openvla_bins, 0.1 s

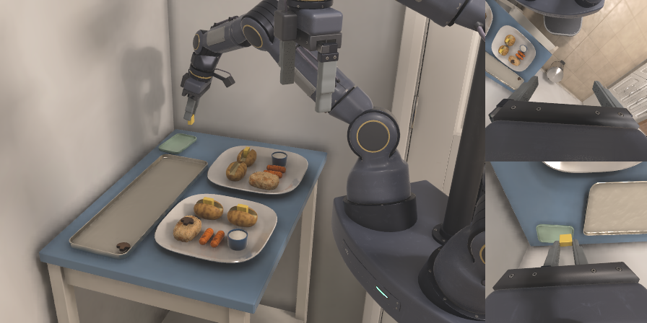R -153 -140 1651, -28 81 51, -28 44 -85, 24. L 90 -106 822, -1 89 46, 34 43 -83, 110. Base. Camera 766, 1 -89 -46

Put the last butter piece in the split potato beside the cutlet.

139 134 116 128 130 129 55 128 128 128 128 128 128 255 128 128 128
